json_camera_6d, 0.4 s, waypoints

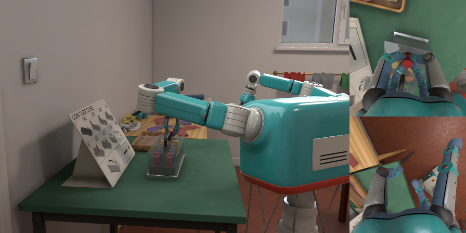R 380 -10 1844, -16 91 38, 35 41 -84, 31, tips 0 -22 123, 90 0 114, 0 22 123, -96 0 108. L -15 73 1528, -8 98 19, 63 -10 77, 14, tips 0 13 122, 13 0 122, 0 -14 122, -14 0 122. Base. Camera 481, 1 -98 -19
{"right": {"position": [0.380, -0.010, 1.844], "rotation": [0.925, 0.003, 0.380, 0.345, 0.413, -0.843], "gripper": 0.031, "thumb": [0.000, -0.022, 0.123], "index": [0.090, 0.000, 0.114], "middle": [0.000, 0.022, 0.123], "ring": [-0.096, 0.000, 0.108]}, "left": {"position": [-0.015, 0.073, 1.528], "rotation": [-0.769, -0.180, 0.613, 0.635, -0.101, 0.766], "gripper": 0.014, "thumb": [0.000, 0.013, 0.122], "index": [0.013, 0.000, 0.122], "middle": [0.000, -0.014, 0.122], "ring": [-0.014, 0.000, 0.122]}, "base": [0.000, 0.000, 0.000]}

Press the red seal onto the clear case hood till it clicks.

{"right": {"position": [0.380, -0.010, 1.844], "rotation": [0.925, 0.003, 0.380, 0.345, 0.413, -0.843], "gripper": 0.031, "thumb": [0.000, -0.022, 0.123], "index": [0.094, 0.000, 0.111], "middle": [0.000, 0.022, 0.123], "ring": [-0.096, 0.000, 0.109]}, "left": {"position": [-0.015, 0.078, 1.528], "rotation": [-0.769, -0.181, 0.613, 0.635, -0.102, 0.766], "gripper": 0.000, "thumb": [0.000, -0.009, 0.107], "index": [-0.017, 0.001, 0.099], "middle": [-0.001, 0.016, 0.100], "ring": [0.017, 0.001, 0.098]}, "base": [0.000, 0.000, 0.000]}
